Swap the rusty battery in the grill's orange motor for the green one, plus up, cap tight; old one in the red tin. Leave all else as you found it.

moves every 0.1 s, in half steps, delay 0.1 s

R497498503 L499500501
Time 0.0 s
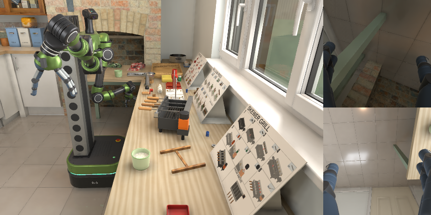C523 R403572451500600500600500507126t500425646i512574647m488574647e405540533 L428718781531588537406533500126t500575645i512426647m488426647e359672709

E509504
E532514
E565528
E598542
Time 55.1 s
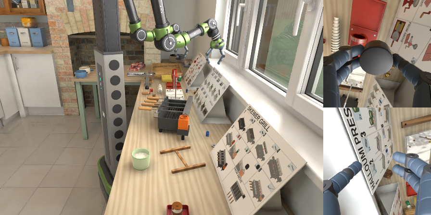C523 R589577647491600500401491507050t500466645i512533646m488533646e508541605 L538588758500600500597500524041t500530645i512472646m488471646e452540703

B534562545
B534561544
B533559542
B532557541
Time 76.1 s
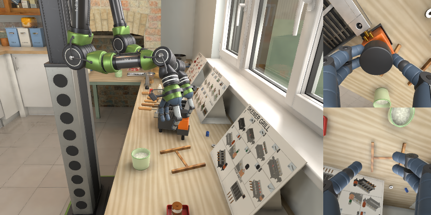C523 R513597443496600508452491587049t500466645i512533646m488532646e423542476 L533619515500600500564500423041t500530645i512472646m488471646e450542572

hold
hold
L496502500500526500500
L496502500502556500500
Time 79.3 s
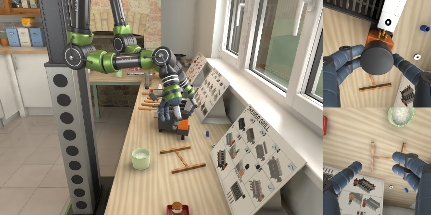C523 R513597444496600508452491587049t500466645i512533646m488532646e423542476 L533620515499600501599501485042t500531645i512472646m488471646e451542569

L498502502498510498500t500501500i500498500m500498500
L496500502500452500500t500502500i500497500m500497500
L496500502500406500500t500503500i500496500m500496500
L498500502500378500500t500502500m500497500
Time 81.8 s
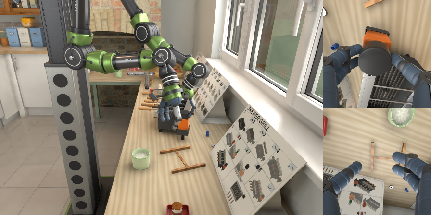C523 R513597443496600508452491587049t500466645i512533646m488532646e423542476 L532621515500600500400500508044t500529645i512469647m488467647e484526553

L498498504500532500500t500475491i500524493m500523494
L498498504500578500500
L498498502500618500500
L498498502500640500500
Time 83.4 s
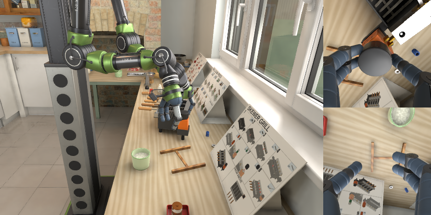C523 R513597443496600508452491587049t500466645i512533646m488532646e423542476 L533621516499600501594501534041t500528644i512470646m488469646e454541565

L496498500496618498500t500484496i500514497m500513497
L498498500496578498500t500497500i500502500m500502500
L496498500496528500500t500501500i500499500m500498500
L496500502498466502500t500502500i500497500m500497500
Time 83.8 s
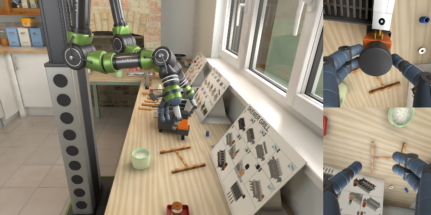C523 R513597443496600508452491587049t500466645i512533646m488532646e423542476 L533621516500600501597500475044t500530645i512470647m488468647e450542570

L496500502498418502500t500502500i500496500m500496500
L498500502500384500500t500502500
L500498502500366498500m500499500
L500496500500356498500
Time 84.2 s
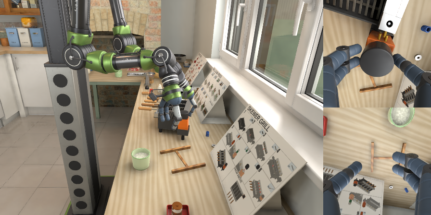C523 R513597443496600508452491587049t500466645i512533646m488532646e423542476 L533621516498600500598501517051t500534645i512466647m488465647e454541565

L500496500500350498500
L498496502502350498500
L498496502502350498500t500499499
L498496502504350500500
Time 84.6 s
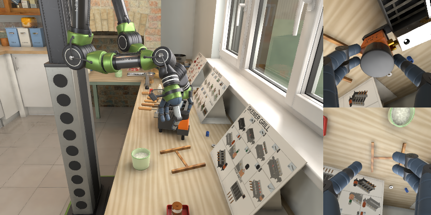C523 R513597443496600508452491587049t500466645i512533646m488532646e423542476 L533621516500600499554501584052t500534645i512466647m488465647e464535555

L498496502502350500500t500501500
L498496502502350502500
L498496502502350502500t500502501
L498496504502350502500
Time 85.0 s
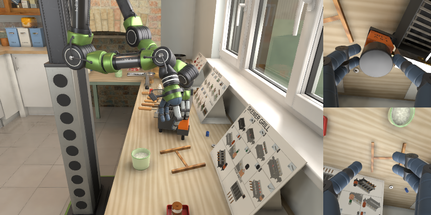C523 R513597443496600508452491587049t500466645i512533646m488532646e423542476 L532621515500600499474501596052t500534645i512466647m488465647e478527548

L498496504502350502500
L496496504502350502500
L498496502500350502500
L498498502500350502500
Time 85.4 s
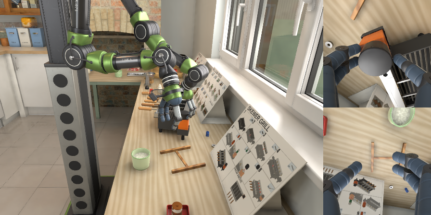C523 R513597443496600508452491587049t500466645i512533646m488532646e423542476 L533621515501600500411501545053t500536645i512466647m488465647e484524550

L498498502500350502500
L498498502500350502500
L496498500498350502500
L496498502498350500500
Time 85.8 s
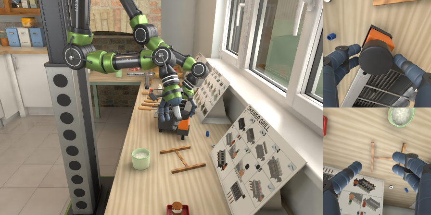C523 R513597443496600508452491587049t500466645i512533646m488532646e423542476 L533621515501600501407501464053t500536645i512466647m488465647e478531559

L496496502498354500500t500497501i500504500m500503500
L496496502498390500500t500495501i500506500m500505500
L498496500498434500500t500495500m500505500
L498498500t500494500i500501500m500505500
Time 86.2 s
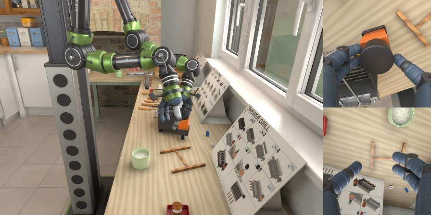C523 R513597443496600508452491587049t500466645i512533646m488532646e423542476 L533621515500600501451501413049t500533646i512468647m488467647e468537566

Lt500500499m500505500
Lt500496499i500504499m500503499
Lt500486496i500513497m500510498
Lt500476492i500520494m500518495
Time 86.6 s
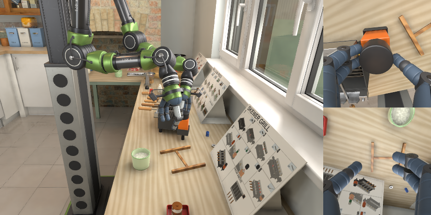C523 R513597443496600508452491587049t500466645i512533646m488532646e423542476 L533621515500600500462500408043t500530645i512469647m488470647e465538567

Lt500472490i500523493m500521494
L498498502500520500500
L498498502500560500500t500474491i500523493m500521494
L498498502500600500500
L498498502500628502500
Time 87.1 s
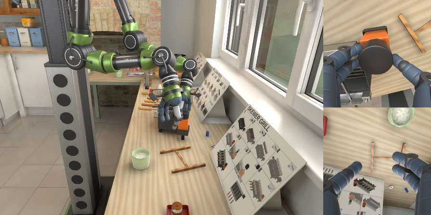C523 R513597443496600508452491587049t500466645i512533646m488532646e423542476 L533621515501600501446501416042t500529645i512470647m488471646e470536564

R500500502 L496498502500638502500
L496498502500642502500
L494498501500642502500
L494498501500642502500
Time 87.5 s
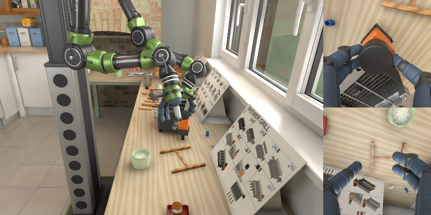C523 R513597444496600508452491587049t500466645i512533646m488532646e423542476 L533621515501600500403501476041t500529645i512470647m488471646e481528556

L494498501502642502500
L494498501502642502500
L494498501502644502500
L494500501502644502500
